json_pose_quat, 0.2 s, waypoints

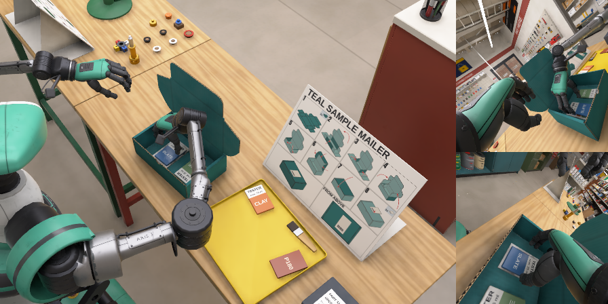R 539 31 876, -1 2 -100, -2 100 2, 66, tips 15 6 124, 24 87 125, 7 87 125, -10 40 64, -22 39 60. L 491 173 1035, 44 -35 -82, -64 52 -57, 37, tips 15 -21 124, 21 -73 125, 4 -73 125, -12 -73 121, -27 -75 109. Base. Camera 20 -780 2048, 43 44 -79, 72 -69 0
{"right": {"position": [0.539, 0.031, 0.876], "rotation": [0.004, 0.009, -1.000, -0.009], "gripper": 0.066, "thumb": [0.015, 0.006, 0.124], "index": [0.024, 0.087, 0.125], "middle": [0.007, 0.087, 0.125], "ring": [-0.010, 0.040, 0.064], "little": [-0.022, 0.039, 0.060]}, "left": {"position": [0.491, 0.173, 1.035], "rotation": [0.130, -0.409, 0.863, -0.267], "gripper": 0.037, "thumb": [0.015, -0.021, 0.124], "index": [0.021, -0.073, 0.125], "middle": [0.004, -0.073, 0.125], "ring": [-0.012, -0.073, 0.121], "little": [-0.027, -0.075, 0.109]}, "base": [0.000, 0.000, 0.000]}

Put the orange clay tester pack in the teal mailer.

{"right": {"position": [0.539, 0.030, 0.878], "rotation": [0.005, 0.009, -1.000, -0.008], "ring": [-0.010, 0.040, 0.066], "little": [-0.021, 0.039, 0.060]}, "left": {"position": [0.490, 0.174, 1.035]}}
